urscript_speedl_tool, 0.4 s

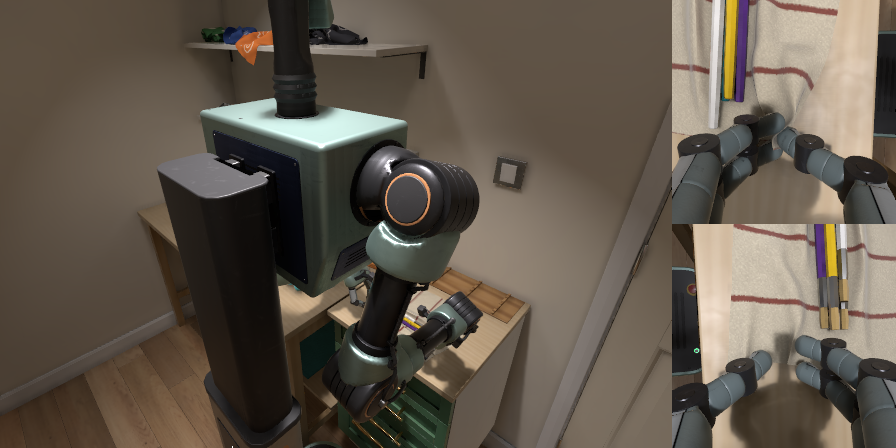R 237 774 720, -9 90 43, 71 -24 66, 17, tips 0 -18 146, 12 16 147, -12 16 147. L 78 779 899, 31 94 -14, -73 14 -67, 0, tips 0 3 143, 12 -7 145, -12 -8 145. Base. Camera 816, -1 48 88, 100 3 0

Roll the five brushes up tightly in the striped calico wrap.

speedl(in_tool([0.009, -0.023, -0.016, -0.20, 0.08, -0.10]), a=5) # right
rq_move(188) # right
set_thumb([0.000, -0.016, 0.000]) # right
set_index([0.000, 0.017, 0.000]) # right
set_middle([0.000, 0.014, 0.000]) # right
speedl(in_tool([0.010, -0.014, -0.021, -0.02, 0.00, -0.01]), a=5) # left
rq_move(255) # left
set_thumb([0.000, -0.004, 0.000]) # left
set_index([0.000, 0.002, 0.001]) # left
set_middle([0.000, 0.003, 0.001]) # left
set_base([0.000, 0.000, 0.000])
